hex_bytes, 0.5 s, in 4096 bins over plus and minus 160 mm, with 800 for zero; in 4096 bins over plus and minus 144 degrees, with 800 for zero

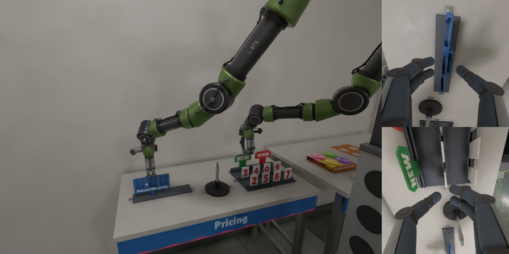R 289 424 962, 0 100 0, 27 0 -96, 14, tips 0 -16 145, 12 15 147, -12 15 147. L -211 457 840, 0 100 0, -27 0 96, 38, tips 0 28 145, 12 -27 147, -12 -27 147. Base. Camera 1337, -1 27 96, 100 3 0

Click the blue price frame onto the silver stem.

8027FFA88800800800E308008008008008008008008008007FE807A8F800800800B26800800800800800800800800800800800800
